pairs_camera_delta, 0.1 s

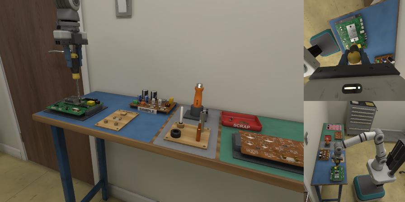R -309 -149 688, -3 94 34, 56 -27 79, 33. Base. Camera 294, 2 -94 -33

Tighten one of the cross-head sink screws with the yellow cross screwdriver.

position x=+0 y=+2 z=+1 rotation rx=+0.1 ry=+0.2 rz=+0.2 grip=-9 | base forward=+0 left=+0 turn_left=+0.0
